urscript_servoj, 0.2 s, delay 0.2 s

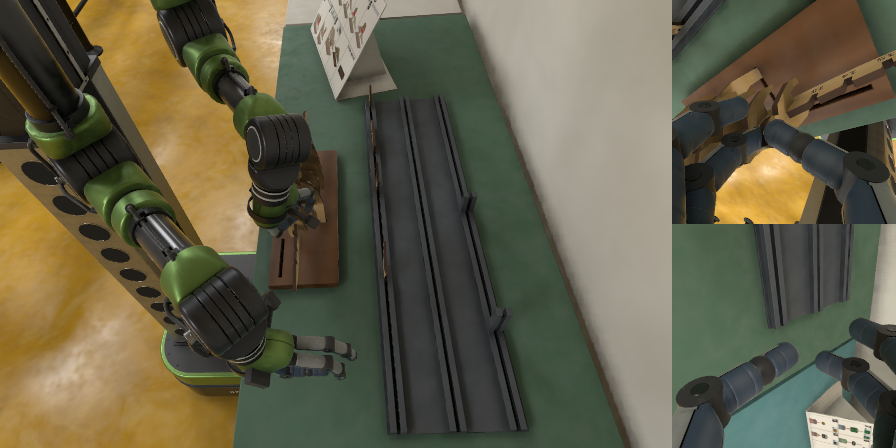R joints 46 -10 108 0 -97 -47, 387 -449 167, 64 1 -77, 77 1 64, 23, tips 0 1 141, 12 52 147, -12 29 147. L joints -58 18 78 19 -95 116, 325 -164 169, 11 39 -91, -58 -72 -38, 3, tips 0 -4 138, 12 -32 147, -12 -17 149. Torso joints 817. Base. Camera 451 -653 810, -6 59 -80, 100 0 -7
servoj([0.8108, -0.1791, 1.8785, -0.0028, -1.7014, -0.8217]) # right
rq_move(209) # right
set_thumb([0.000, 0.001, 0.141]) # right
set_index([0.012, 0.052, 0.147]) # right
set_middle([-0.012, 0.029, 0.147]) # right
servoj([-1.0190, 0.3056, 1.3546, 0.3339, -1.6628, 2.0306]) # left
rq_move(249) # left
set_thumb([0.000, -0.004, 0.138]) # left
set_index([0.012, -0.032, 0.147]) # left
set_middle([-0.012, -0.017, 0.149]) # left
set_torso([0.817])
set_base([0.000, 0.000, 0.0000])

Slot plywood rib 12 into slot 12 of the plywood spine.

servoj([-1.0185, 0.3026, 1.3564, 0.3345, -1.6616, 2.0297]) # left
rq_move(235) # left
set_thumb([0.000, 0.001, 0.141]) # left
set_middle([-0.012, -0.026, 0.149]) # left
set_base([0.000, 0.000, -0.0001])
